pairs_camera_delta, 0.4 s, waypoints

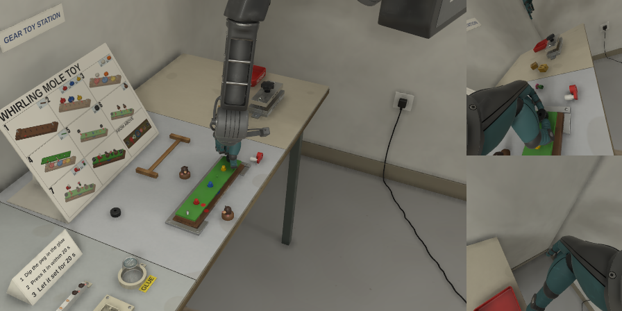R 89 -503 1798, -21 91 36, -14 -39 91, 72, tips 15 -12 123, 16 105 124, 6 44 75, -10 40 66. L -7 16 1393, 0 80 60, 17 60 -79, 10, tips 19 -29 106, 18 -64 108, 7 -44 67, -10 -41 60. Base. Camera 862, 1 -80 -59

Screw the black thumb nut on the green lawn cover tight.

R: position x=+0 y=+0 z=+0 grip=-1 thumb thumb_x=+0 thumb_y=+0 thumb_z=+0 index index_x=+0 index_y=+0 index_z=+0 middle middle_x=+0 middle_y=+0 middle_z=+0 ring ring_x=+0 ring_y=+0 ring_z=+0 | L: position x=-1 y=-1 z=+0 rotation rx=+0.3 ry=-35.4 rz=-27.0 grip=+6 thumb thumb_x=+0 thumb_y=+4 thumb_z=+0 index index_x=+0 index_y=-4 index_z=+0 middle middle_x=+0 middle_y=+0 middle_z=-1 ring ring_x=+0 ring_y=+0 ring_z=-2 | base forward=+0 left=+0 turn_left=+0.0
